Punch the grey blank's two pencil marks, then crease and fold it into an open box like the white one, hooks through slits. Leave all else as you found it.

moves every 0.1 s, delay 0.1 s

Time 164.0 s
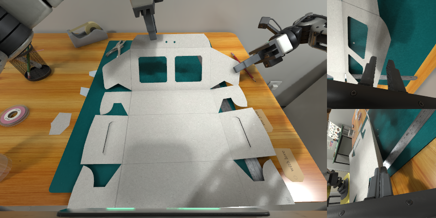C555 R556571338415543471512571570000e610530284 L493554355517598511497490599022e431526307 E500554

R499498502482510487500 L501516507
R497497503478512483500 L501519509
R496498504477511482500 L502521506500501500500
R495498506477510482500 L502523503
R495499508476509482500 L502525501
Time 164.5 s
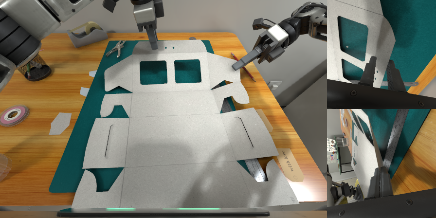C555 R555570339423555467542582537000e606525289 L494563358517598511497489599022e432531307 E500554

R494500509476507481500 L501527498
R494500509479505482500 L501526496500501500500
R496500506487503489500 L500518493
L500509490
R500500501500501500500 L500506490
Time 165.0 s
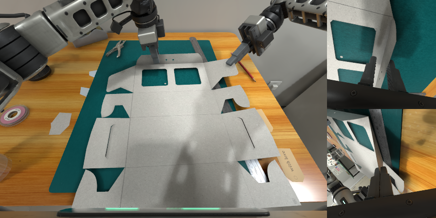C555 R552569343437560452567574505000e592524298 L494575356517598511498489599022e429537306 E500554

R500500501501501500500 L500507492499501500500
L500510493
L501510494
L501507497
L500503500
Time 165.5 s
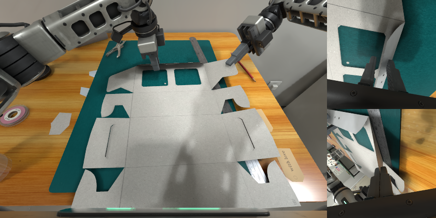C555 R552569343437560452567574505000e592524299 L494579353517598511498489599022e428539305 E500554

L500499506
L500497512
L500492513
L500487513
L500487515
